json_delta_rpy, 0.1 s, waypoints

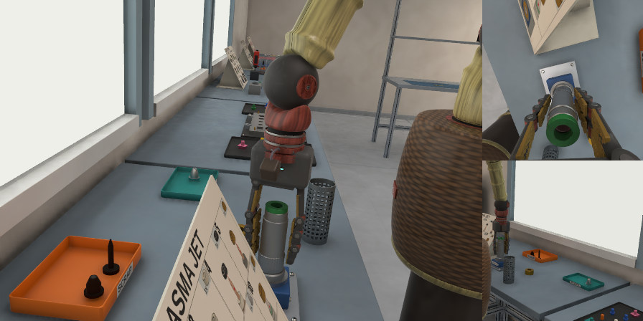R 430 387 100, 0 0 -100, 100 -2 0, 53. Camera 349 1022 460, 21 -92 -31, -96 -25 8

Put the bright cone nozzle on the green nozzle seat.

{"arm": {"position": {"x": 0.2, "y": -0.1, "z": 47.9}, "rotation": {"roll": -0.4, "pitch": 0.1, "yaw": 0.4}}}
